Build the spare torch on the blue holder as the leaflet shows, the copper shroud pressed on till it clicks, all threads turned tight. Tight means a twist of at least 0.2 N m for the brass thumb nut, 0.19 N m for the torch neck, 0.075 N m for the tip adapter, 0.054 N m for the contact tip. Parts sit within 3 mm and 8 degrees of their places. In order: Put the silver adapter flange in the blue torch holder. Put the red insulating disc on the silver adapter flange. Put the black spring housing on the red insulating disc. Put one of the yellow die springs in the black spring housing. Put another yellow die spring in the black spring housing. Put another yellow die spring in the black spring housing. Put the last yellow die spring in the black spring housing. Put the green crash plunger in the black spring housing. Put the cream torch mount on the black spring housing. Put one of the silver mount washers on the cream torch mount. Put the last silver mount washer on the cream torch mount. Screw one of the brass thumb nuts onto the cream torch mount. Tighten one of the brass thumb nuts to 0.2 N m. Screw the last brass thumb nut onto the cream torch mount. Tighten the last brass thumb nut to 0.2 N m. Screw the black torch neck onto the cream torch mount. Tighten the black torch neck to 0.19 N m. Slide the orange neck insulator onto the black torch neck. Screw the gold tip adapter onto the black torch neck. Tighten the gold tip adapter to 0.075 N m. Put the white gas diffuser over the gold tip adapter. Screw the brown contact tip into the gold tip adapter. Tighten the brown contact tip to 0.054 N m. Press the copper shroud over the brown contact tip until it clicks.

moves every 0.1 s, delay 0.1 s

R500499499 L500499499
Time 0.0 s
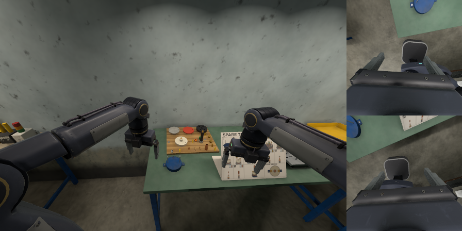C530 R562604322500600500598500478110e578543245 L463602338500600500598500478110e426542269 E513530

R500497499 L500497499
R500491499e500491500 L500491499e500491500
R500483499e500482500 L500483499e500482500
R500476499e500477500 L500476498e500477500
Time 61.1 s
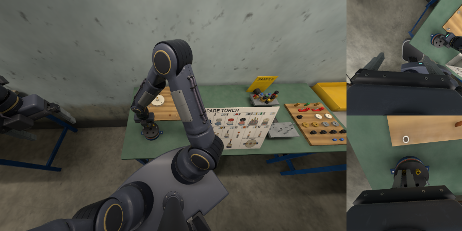C559 R453673332500600500600500504011e495549324 L394591289500600500585500553110e415531213 E468559

hold
R501500500
R501500500500500500510
R501500500500499500509
hold
R501499499500500500500
hold
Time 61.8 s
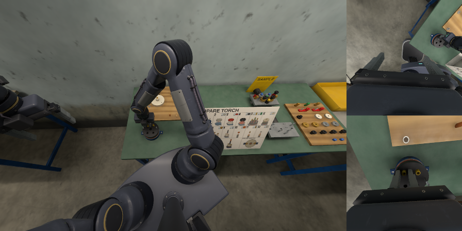C559 R454673333500600500600500504020e495549324 L394591289500600500585500553110e415531213 E468559

hold
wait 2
R501492500
R504484501500501500500
R515479503500504500500
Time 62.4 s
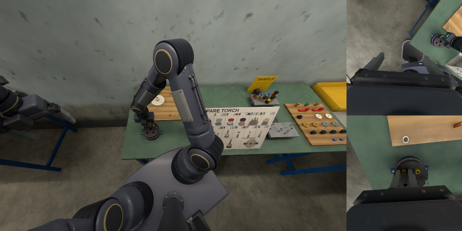C559 R454671332500600500600500504020e496548324 L394591289500600500585500553110e415531213 E468559

R529478507500508500504
R544477511500513500500
R555477514500517500500
R560477515500521500500
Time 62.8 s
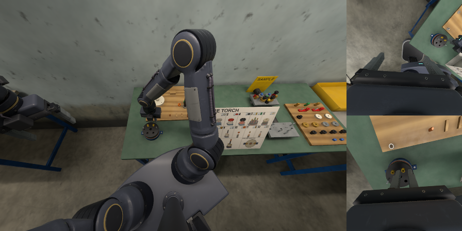C559 R464663335500600500600500493020e509541321 L394591289500600500585500553110e415531213 E468559

R560477515500523500500
R560476516500525499500
R560477515499525499500
R560477515500526500500
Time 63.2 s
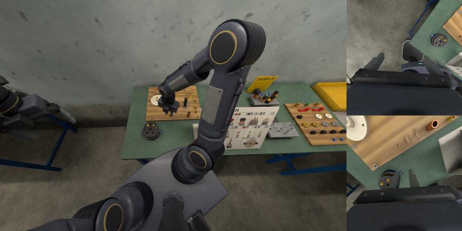C559 R489653342500600500592500461024e530534312 L394591289500600500585500553110e415531213 E468559

R560477515500525500500
R560476515500524499500
R560477516500522499500
R556481515500518499500
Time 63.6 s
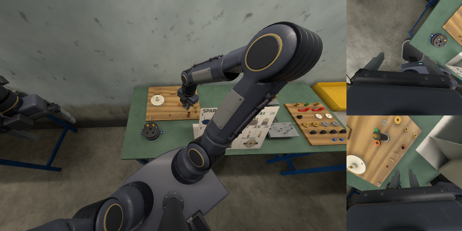C559 R515643349499600500572500430024e545531300 L394591289500600500585500553110e415531213 E468559

R554486514500515499500
R543501511500510499500
R532518508500505499500
R519539505
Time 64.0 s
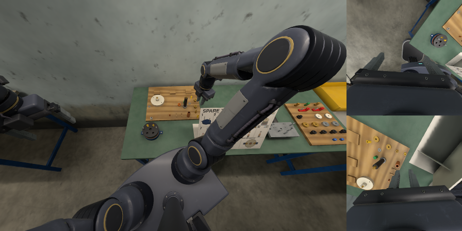C559 R538640355500600500554500416024e549531295 L393591289500600500585500553110e415531214 E468559

R508553502
R502559500
R500555499
R500546498
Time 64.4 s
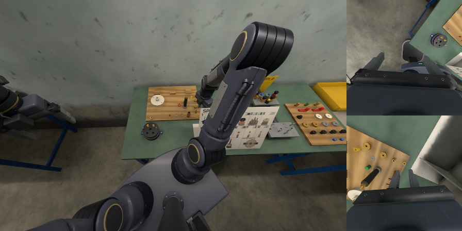C559 R541662356500600499553499415024e543536312 L393591289500600500585500553110e415531213 E468559

R500534498
R500522499
R499514499
R500506499
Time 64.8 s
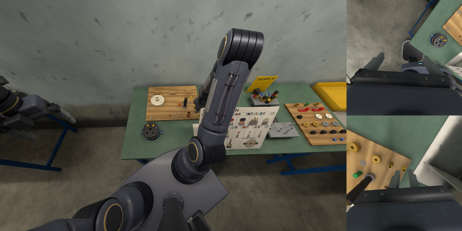C559 R541675356500600500553499415024e540544326 L394591289500600500585500553110e415531213 E468559

hold
R500499499
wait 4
R500499498
hold
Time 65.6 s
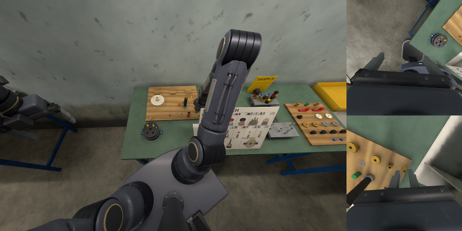C559 R541676356500600500554500416024e540545328 L394591289500600500585500553110e415531213 E468559

hold
hold
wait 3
R499507500
R498513500
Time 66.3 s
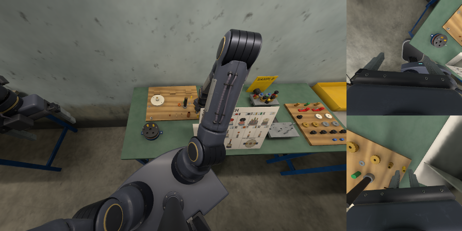C559 R541676356500600500554500416024e540545327 L394591289500600500585500553110e415531213 E468559

R499513500
R500509499
hold
R500501499
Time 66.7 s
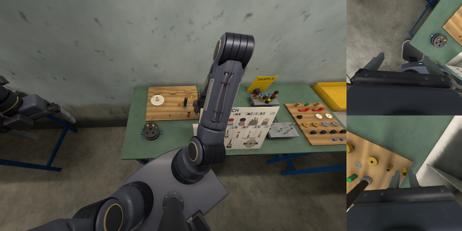C559 R541681356500600500553500416024e539548332 L394591289500600500585500553110e415531213 E468559

hold
R500500499500500500476
hold
hold
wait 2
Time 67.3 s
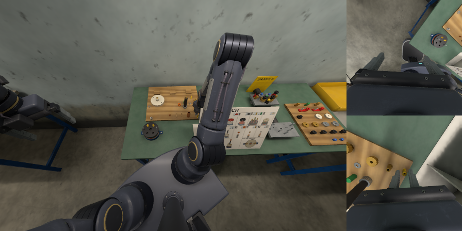C559 R541682356500600500554500416016e539549332 L394591289500600500585500553110e415531213 E468559

hold
hold
R500499499
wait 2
R500486499500499500500
R500470499500497500500
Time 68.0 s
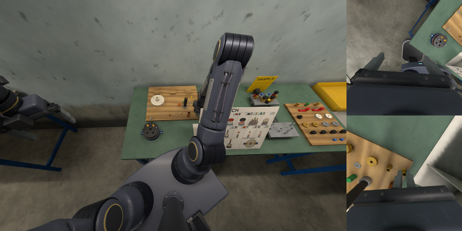C559 R541682356500600500554500416011e539549332 L394591289500600500585500553110e415531213 E468559

R500452499501493500500
R501441499500489500500e515469447
R500434499500486500500
R499436498499486500500
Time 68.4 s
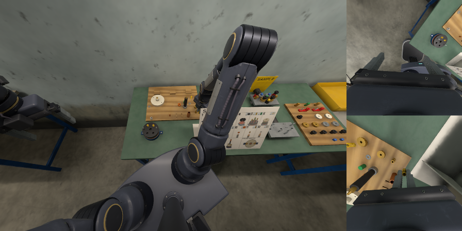C559 R541664356500600500562500421011e543538316 L394591289500600500585500553110e415531213 E468559

R491442496499485500500
R481455491499485500500
R468475485500485500500
R455493478500484500500
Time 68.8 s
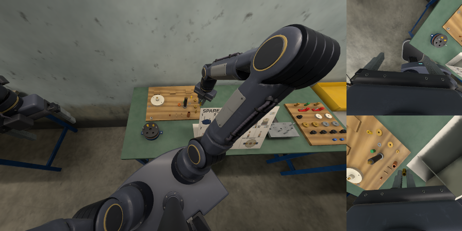C559 R538642355500600500575500434011e550531296 L393591289500600500585500553110e415531214 E468559

R447507475500482500500
R443515473500481500500
R443519473500481501500
R441520472500480501500
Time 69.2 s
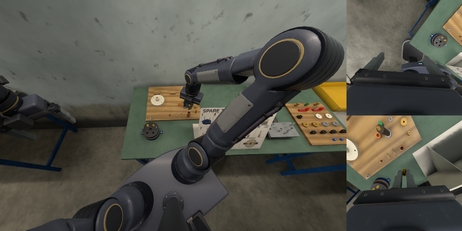C559 R519640346501600500589499454011e549531296 L393591289500600500585500553110e415531214 E468559

R441519472500481501500
R443519472499483501500
R442519472499484501500
R442520473500485501500
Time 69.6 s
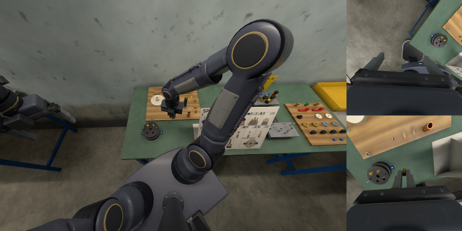C559 R494648335501600500598499481011e536532307 L393591289500600500585500553110e415531213 E468559

R445522474500488501500
R452526476500491501500
R466527484500495501500
R479526490500498501500
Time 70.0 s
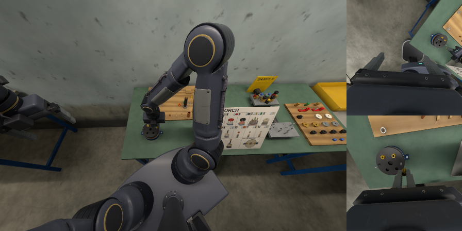C559 R469659323501600500600499502011e514537315 L394591289500600500585500553110e415531213 E468559

R491520496
R498513499
R500506499
hold
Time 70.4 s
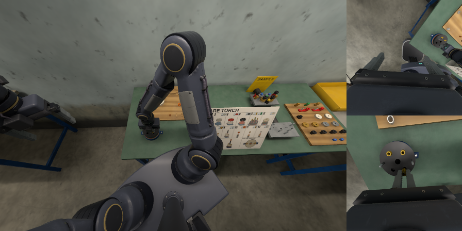C559 R463668320500600500600500504011e502541317 L394591289500600500585500553110e415531213 E468559

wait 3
R501500500
R502500501
hold
hold
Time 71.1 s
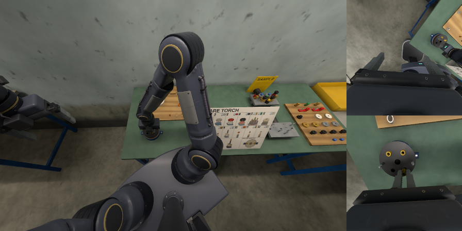C559 R463669320500600500600500504011e501542318 L394591289500600500585500553110e415531213 E468559

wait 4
R501500499
R501501498
R501502498
R501504499
R501505500
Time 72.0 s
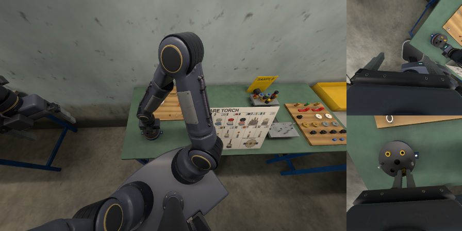C559 R463669320500600500600500504011e501542318 L394591289500600500585500553110e415531213 E468559

R501505500
R500504499
R500504499
R501505499
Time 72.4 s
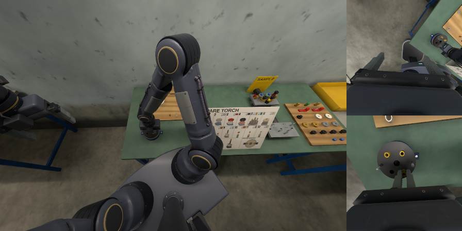C559 R463671320500600500600500504011e499543318 L394591289500600500585500553110e415531213 E468559

R501505499
R501504499
hold
R501500500
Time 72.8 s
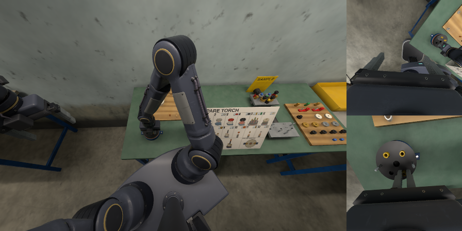C559 R463673320500600500600500504011e497544318 L394591289500600500585500553110e415531213 E468559

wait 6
R501500499500500500510
R501500499500500500509
hold
hold
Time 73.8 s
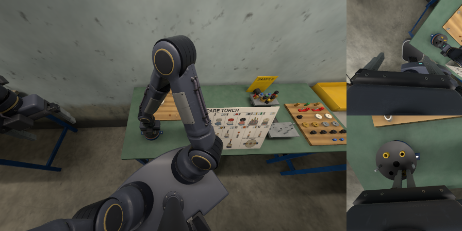C559 R463674320500600500600500504011e497544319 L394591289500600500585500553110e415531213 E468559

R501499500
hold
hold
hold
R501491499
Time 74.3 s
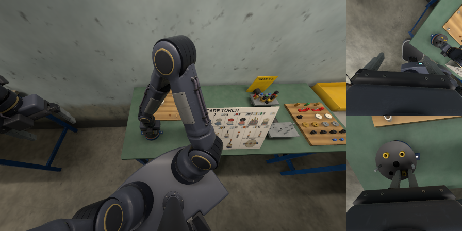C559 R464674320500600500600500504020e497544319 L394591289500600500585500553110e415531213 E468559

R502482500
R506473505
R512469513
R524471527
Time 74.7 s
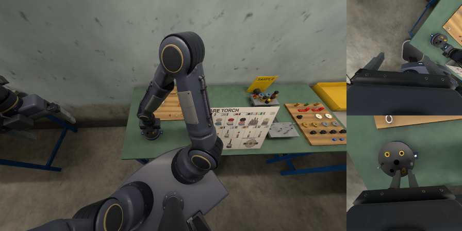C559 R464669320500600500600500504020e503541317 L394591289500600500585500553110e415531213 E468559

R535475540500500500504
R541483547
R543488549
R543491549
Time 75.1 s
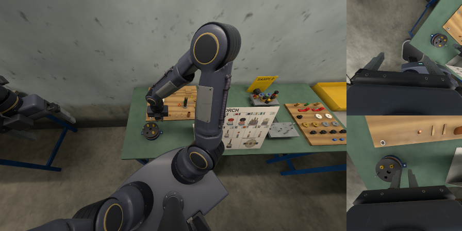C559 R477657336500600500600500504020e523537317 L394591289500600500585500553110e415531213 E468559

R544490549
R544490550
R543490550
R543490550
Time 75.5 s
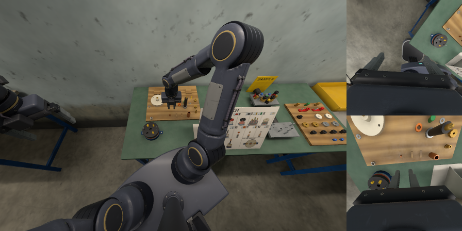C559 R495653357500600500600500504024e534538319 L394591289500600500585500553110e415531213 E468559

R544490550
R544490549
R543490549
R541493547
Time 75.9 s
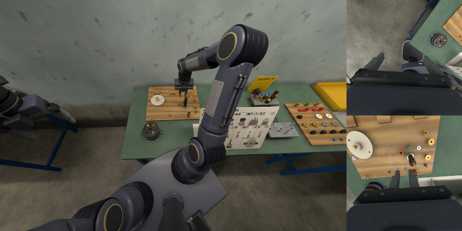C559 R514648379500600499600500504024e539541323 L394591289500600500585500553110e415531213 E468559

R540499546
R532513537e508524525
R523529526
R513545513
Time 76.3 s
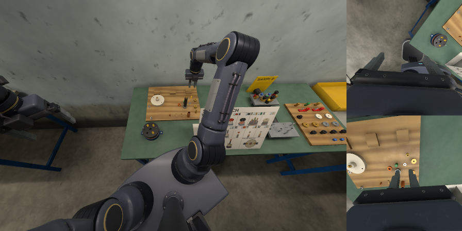C559 R529649398499600499600501504024e543549332 L394591289500600500585500553110e415531213 E468559

R504552504
R500547500
R500536499
R499522499
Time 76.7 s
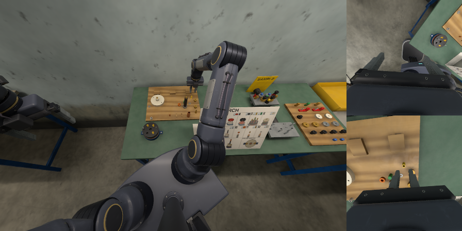C559 R533669402500600499600500504024e543560342 L394590288500600500585500553110e415531213 E468559

R499513498
R500506498
hold
hold
